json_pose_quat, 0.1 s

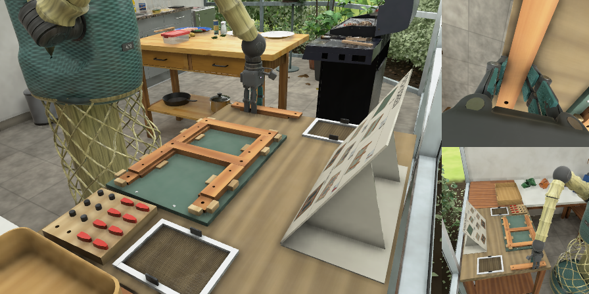R 661 147 20, -1 0 -100, -3 -100 0, 39. Base. Camera 1162 -937 493, -46 75 -48, 87 49 -5
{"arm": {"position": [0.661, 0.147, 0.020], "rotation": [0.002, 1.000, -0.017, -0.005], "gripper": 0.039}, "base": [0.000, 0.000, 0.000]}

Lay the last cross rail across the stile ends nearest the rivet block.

{"arm": {"position": [0.661, 0.147, 0.037], "rotation": [0.001, 1.000, -0.017, -0.004], "gripper": 0.025}}
